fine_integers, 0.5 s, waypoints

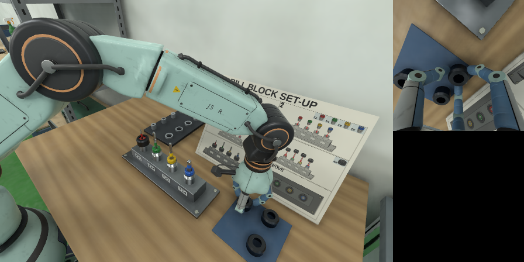R 421 -432 25, 0 1 -100, 99 11 0, 39, tips 0 -28 146, 24 14 147, -24 13 147. Base. Camera 107 -513 481, 62 51 -59, 65 -76 1
42098,-43172,2480,-20874,-23400,-102,3887,0,-2758,14628,2398,1372,14686,-2357,1337,14656,0,0,0

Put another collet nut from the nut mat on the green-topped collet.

41912,-42347,6615,-18572,-25252,-95,2131,0,-1719,14296,1214,636,14120,-1259,696,14181,13,-5,-1
